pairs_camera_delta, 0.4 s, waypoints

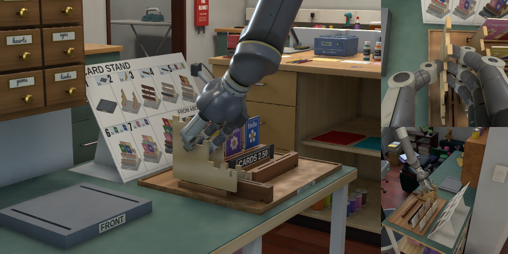R 10 31 1345, -44 64 63, 65 -25 71, 1, tips 0 -13 176, 30 11 178, 0 11 178, -30 11 178. Base. Camera 448, 0 -98 -22

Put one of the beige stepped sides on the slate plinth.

position x=-112 y=-2 z=-78 rotation rx=-0.5 ry=+0.1 rz=-0.5 grip=-1 thumb thumb_x=+0 thumb_y=+15 thumb_z=-7 index index_x=+0 index_y=-6 index_z=-2 middle middle_x=+0 middle_y=-7 middle_z=-3 ring ring_x=+0 ring_y=-7 ring_z=-3 | base forward=+0 left=+0 turn_left=+0.0
